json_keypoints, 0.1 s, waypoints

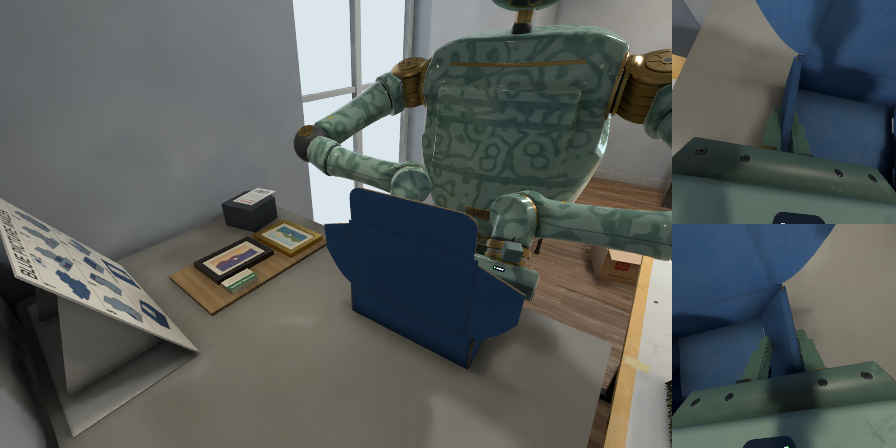R 455 -97 50, 59 -1 -81, -3 -100 0, 37. L 457 115 36, 62 1 -79, -2 -100 -3, 9. Base. Camera 915 194 474, -67 -57 -48, -62 78 -5
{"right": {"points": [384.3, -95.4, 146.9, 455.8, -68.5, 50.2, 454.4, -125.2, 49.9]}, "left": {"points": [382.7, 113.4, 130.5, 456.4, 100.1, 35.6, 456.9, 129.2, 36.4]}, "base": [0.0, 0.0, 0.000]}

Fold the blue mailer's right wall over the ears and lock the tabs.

{"right": {"points": [381.5, -101.0, 130.0, 455.0, -80.4, 34.8, 453.8, -124.6, 34.6]}, "left": {"points": [383.5, 110.6, 129.5, 457.5, 101.2, 34.7, 458.0, 125.7, 35.8]}, "base": [0.2, 0.0, 0.000]}
